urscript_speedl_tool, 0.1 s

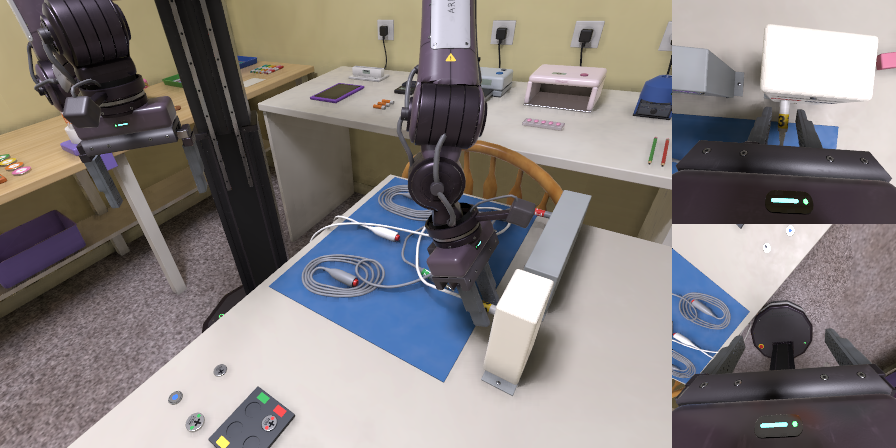R -280 253 466, 0 100 0, -98 0 -18, 110. L 171 434 369, 34 91 -25, -60 0 -80, 32. Base. Camera 1255, -6 59 81, 100 10 0

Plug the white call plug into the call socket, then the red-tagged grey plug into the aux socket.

speedl(in_tool([0.000, 0.000, 0.000, 0.00, 0.00, 0.00]), a=5) # right
rq_move(0) # right
speedl(in_tool([-0.001, -0.002, -0.028, 0.00, 0.00, 0.00]), a=5) # left
rq_move(180) # left
set_base([0.000, 0.000, 0.00])
